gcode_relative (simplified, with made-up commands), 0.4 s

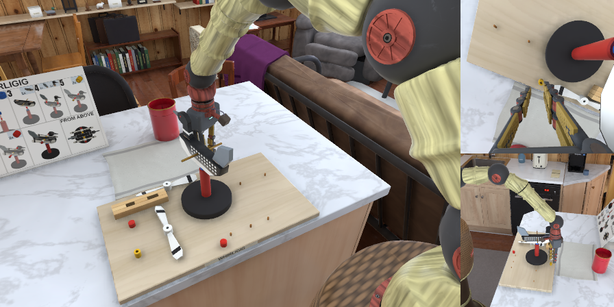R 737 -35 83, 0 0 -100, -32 95 0, 29. Base. Camera 31 328 692, 67 -43 -60, -55 -84 -2

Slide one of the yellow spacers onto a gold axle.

G91 G1 X-6.8 Y5.2 Z-28.9
